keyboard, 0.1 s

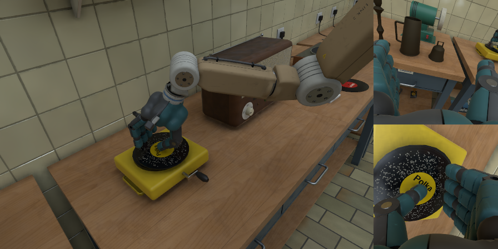R -143 430 616, -44 87 20, -79 -49 36, 32, tips 0 -30 181, 43 28 183, 14 28 183, -14 28 183, -43 28 183. L -147 410 -134, -68 7 73, 69 -27 67, 156, tips 0 97 180, 43 -93 183, 14 -93 183, -14 -93 183, -43 -93 183. Camera 559, -5 53 85, 100 9 0

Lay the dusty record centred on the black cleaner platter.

R> z3
